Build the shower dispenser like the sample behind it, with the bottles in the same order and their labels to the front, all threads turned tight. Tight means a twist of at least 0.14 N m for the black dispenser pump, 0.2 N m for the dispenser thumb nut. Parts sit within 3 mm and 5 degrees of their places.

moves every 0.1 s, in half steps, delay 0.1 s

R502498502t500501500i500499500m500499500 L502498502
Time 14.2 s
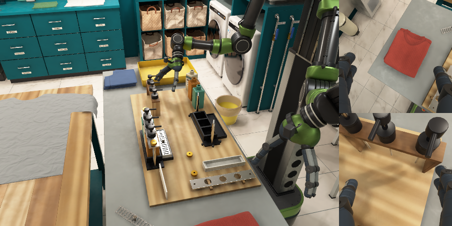C536 R491682571452580465441500580126t500425646i512574647m488574647e594638602 L565628363469587461439513578126t500575645i512426647m488426647e621621441

R514488502t500509500i500491500m500491500 L489502511502496500500
R530474500502500498500t500512500i500488500m500488500 L469508520504492500500t500499500i500501500m500501500
R554454488505500495500t500511499i500489499m500489499 L441516537510486501500t500491500i500509500m500509500
R572436470509498489500t500510499i500490499m500490499 L415524552514480502500t500488500i500512500m500512500
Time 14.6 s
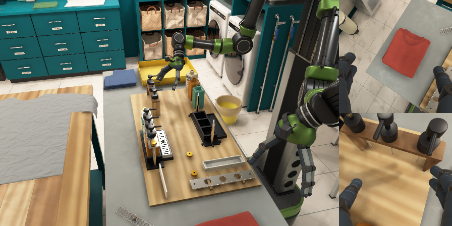C536 R494680571452581465441500581111t500435646i512563647m488563647e596638601 L563629365470587462437512577126t500574646i512427647m488427647e620621442

R583426446512498483500t500511500i500489500m500489500 L398530564516474502500t500489500i500511500m500511500
R586424426515498480500t500512500i500488500m500488500 L387534569518470502500t500489500i500511500m500511500
R584426409517498476500t500512500i500488500m500488500 L380534572520470502500t500489500i500511500m500511500
R577428399519498474500t500512500i500488500m500488500 L378536574520470504500t500489500i500511500m500511500
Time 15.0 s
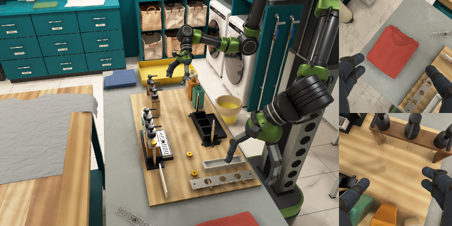C536 R508667560461588472440499580080t500451645i512548647m488548647e603639599 L544635376475591467425504566096t500557646i512444647m488444647e612623448

R568432389519496474500t500512500i500488500m500488500 L378536574520470504500t500489500i500511500m500511500
R561436382520496472500t500512500i500488500m500488500 L378536574518468504500t500489500i500511500m500511500
R553442376520496472500t500512500i500488500m500488500 L378536574518468504500t500489500i500511500m500511500
R546444371520498472500t500512500i500488500m500488500 L378536574520470504500t500489500i500511500m500511500
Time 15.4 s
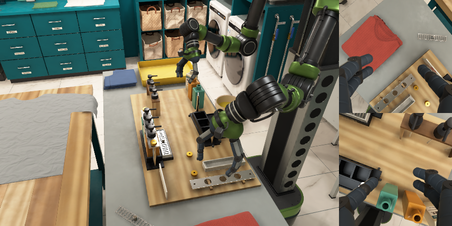C536 R517658544474594481439499579055t500463646i512536647m488536647e598638596 L527641386479594472416497554072t500545646i512456647m488456647e606623452

R536452365521498472500t500512500i500488500m500488500 L378536574520470504500t500489500i500512500m500512500
R527458360521498472500t500512500i500488500m500488500 L380534572520470502500t500488500i500512500m500512500
R511470362519498474500t500504499i500497499m500497499 L380536572520470502500t500487500i500512500m500512500
R492484366517498476500t500514495i500489497m500489497 L380536572520470504500t500487500i500513500m500513500
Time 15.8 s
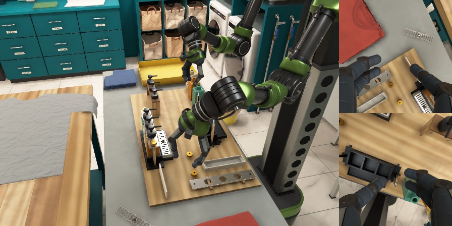C536 R523651519490599494437499578026t500478645i512521646m488521646e582632580 L505648399482596480407490536041t500529646i512471647m488471647e595619457

R479500389513498479500t500502500i500498500m500498500 L382534572518470504500t500494498i500505499m500505499
R472512418508498487500t500512497i500491498m500491498 L385532571518470504500t500484494i500513496m500513496
R476514453t500498502i500500501m500500501 L401528565516474504500t500495499i500504499m500504499
R485510478t500506498i500494499m500494499 L423520553512480503500t500487496i500511497m500511497
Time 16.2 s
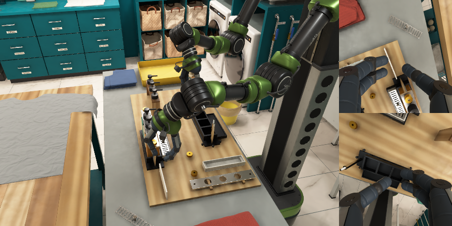C536 R519652504500600500437500577011t500487643i512515645m488515645e573624568 L486654410484598488403486519015t500515643i512483645m488483645e585613459

R495504493500500500500t500495503i500502502m500502502 L451512536508486503500t500505503i500497502m500497502
Rt500496502 L475504521i500497502m500497502
Rt500495502i500503501m500503501
hold
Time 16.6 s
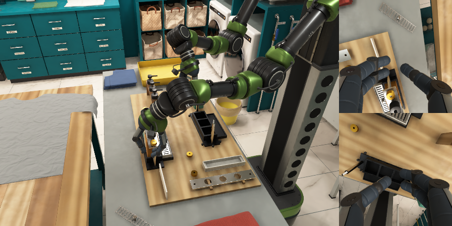C536 R518652502500600500437500577015t500483645i512516647m488516647e572623568 L480656414484598490402485513019t500518645i512482646m488482646e582611460

L500498502
hold
hold
hold
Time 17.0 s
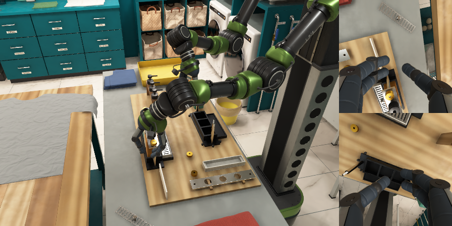C536 R518652502500600500437500577018t500482646i512517646m488517646e572623568 L479656414483598490402485512021t500520646i512482647m488482647e581611460

hold
R503498506 L505494505
hold
R503498506
hold
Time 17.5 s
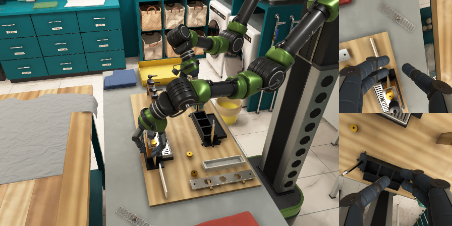C536 R518652503500600500437500577018t500482646i512517646m488517646e572623568 L479655414483598490402485513021t500520646i512482647m488482647e582611460

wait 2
B500501499
B499506497
B497513493
B495520489
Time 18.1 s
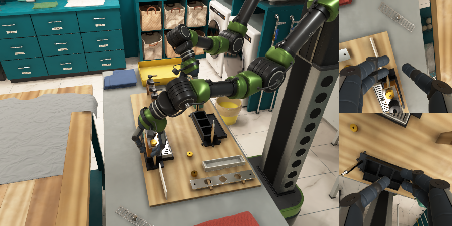C536 R518652503500600500437500578018t500482646i512517646m488517646e573623566 L479655414483598490402485513021t500520646i512482647m488482647e582611459

B493526486
B492533482
B491539479
R502498498 B490544476
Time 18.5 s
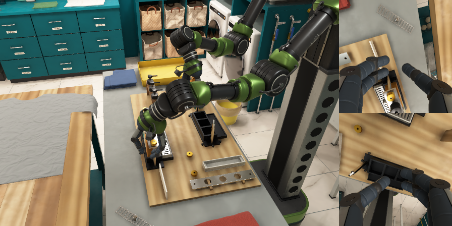C536 R522652498500600500440500580018t500482646i512517646m488517646e578623560 L479655412483598491403485517021t500520646i512482647m488482647e583611453

B488548473
B488553471
B487556469
B487559468
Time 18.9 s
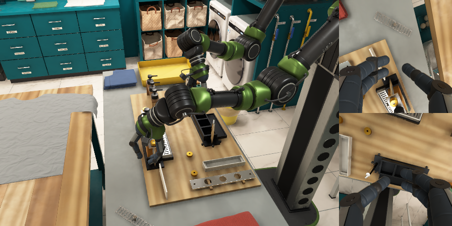C536 R527652489500600500447500585018t500482646i512517646m488517646e589623546 L478655406482598492404485525021t500520646i512482647m488482647e585611439

B486561466
B486563466
B486563465
B486563466
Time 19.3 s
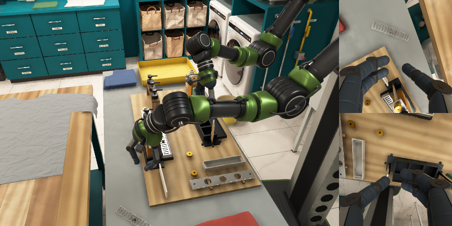C536 R534652477500600500456500590018t500482646i512517646m488517646e600623528 L476655399481598494407485535021t500520646i512482647m488482647e585611421

B486562466
B486560467
B487557468
B488553470
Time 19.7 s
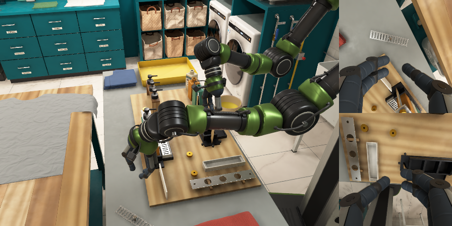C536 R538652463500600500466500594018t500482646i512517646m488517646e610623507 L473655392481598496412484544021t500520646i512482647m488482647e584611403

B489550473
B489545475
B490540478
B492534481
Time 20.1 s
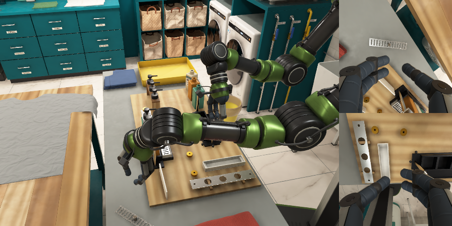C536 R541652452500600500474500596018t500482646i512517646m488517646e617623490 L470655387481598498416485551021t500520646i512482647m488482647e582611388

B493528485
B495521488
B496514492
B498508496
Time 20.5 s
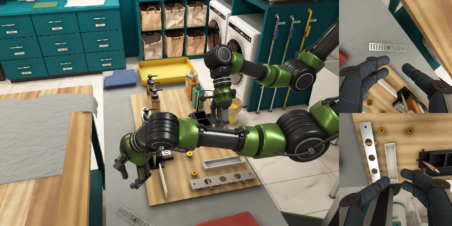C536 R543652446500600500479500598018t500482646i512517646m488517646e620623479 L468655384481598499418484556021t500520646i512482647m488482647e580611379

hold
hold
hold
hold
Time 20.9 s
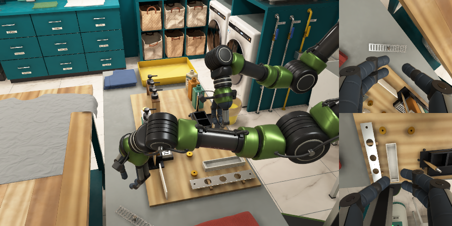C536 R543652445500600500479500598018t500482646i512517646m488517646e620623478 L468655384481598499419485556021t500520646i512482647m488482647e580611378

hold
hold
R504508500e496506500 L504506500e496504502
R504524502e496522502 L504522502e496520502
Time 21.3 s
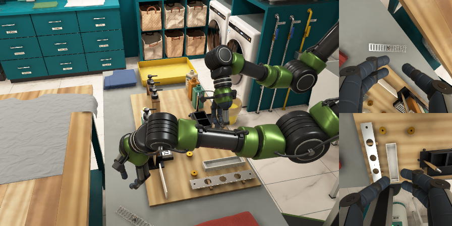C536 R543652445500600500479500598018t500482646i512517646m488517646e620623478 L468655384481598499419484556021t500520646i512482647m488482647e580611378

R503544504e498540502 L503542504e496536502
R502558504e498550502 L502558504e496546502
R502564502e498554500 L502562502e496550500
R502560500e498554500 L502560500e496552500
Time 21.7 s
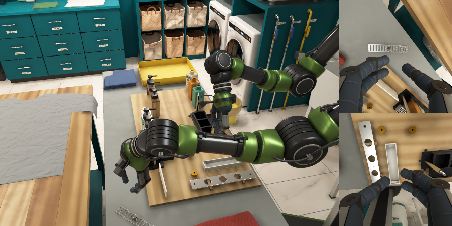C536 R543660445500600500479500598018t500482646i512517646m488517646e621631478 L468663384481598499419485556021t500520646i512482647m488482647e580618378

R502556500e498554500 L504556500e496552500
R504552500e496554500 L504552500e496552500
R504546502e494552499 L504544502e496552502
R504532502e492544499 L504530502e494542501
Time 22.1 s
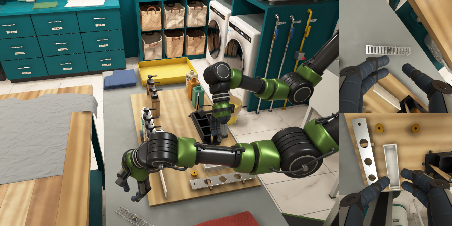C536 R543669445500600500479500598018t500482646i512517646m488517646e621640478 L468672384481598499419484556021t500520646i512482647m488482647e580627378

hold
hold
hold
hold
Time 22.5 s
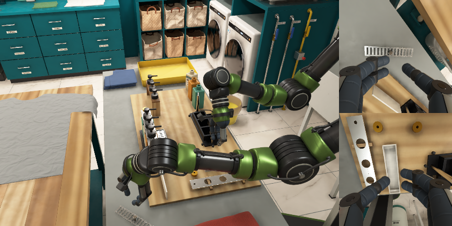C536 R543672445500600500479500598018t500482646i512517646m488517646e620643478 L468675384481598499419485556021t500520646i512482647m488482647e580631378

R504516502
R502532504
R501550506
R501560506
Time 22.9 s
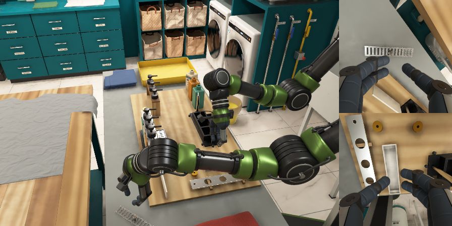C536 R543674445500600500479500598018t500482646i512517646m488517646e621644478 L468675384480598499419485556021t500520646i512482647m488482647e580631378

R503556504
R503546504
R504528502
R504514502
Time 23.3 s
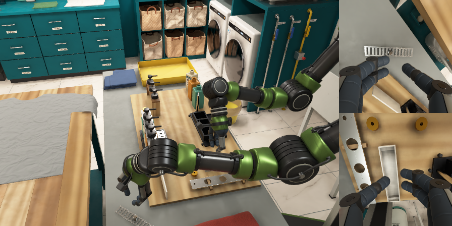C536 R543683446500600500479500598018t500482646i512517646m488517646e623645479 L468675384481598499419485556021t500520646i512482647m488482647e580631378

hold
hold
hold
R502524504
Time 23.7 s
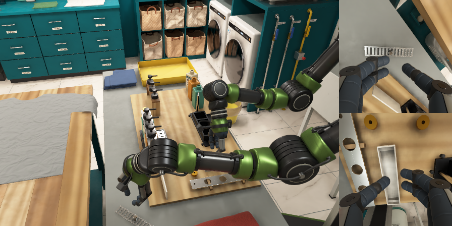C536 R543685446500600500479500598018t500482646i512517646m488517646e623645479 L468675384481598499419485556021t500520646i512482647m488482647e580631378

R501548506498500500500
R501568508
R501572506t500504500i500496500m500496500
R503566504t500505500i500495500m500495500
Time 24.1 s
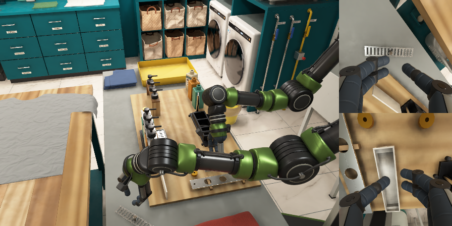C536 R543692447501600500479500598017t500482646i512517646m488517646e624646480 L468675384481598499419485556021t500520646i512482647m488482647e580631378

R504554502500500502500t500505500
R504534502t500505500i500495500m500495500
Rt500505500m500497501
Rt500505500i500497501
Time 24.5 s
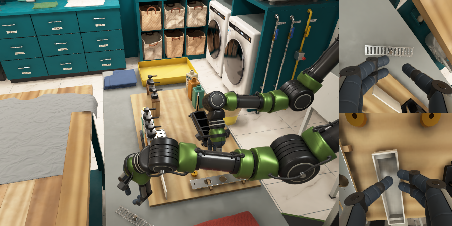C536 R542698448499600500479500598004t500489646i512510645m488510645e624646480 L468675385480598499419484556021t500520646i512482647m488482647e579631378

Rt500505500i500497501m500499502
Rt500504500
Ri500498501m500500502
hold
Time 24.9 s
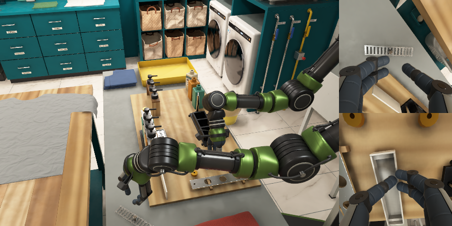C536 R542698448499600500480500598000t500495646i512508645m488508644e624646480 L468675385480598499419484556021t500520646i512482647m488482647e579631378

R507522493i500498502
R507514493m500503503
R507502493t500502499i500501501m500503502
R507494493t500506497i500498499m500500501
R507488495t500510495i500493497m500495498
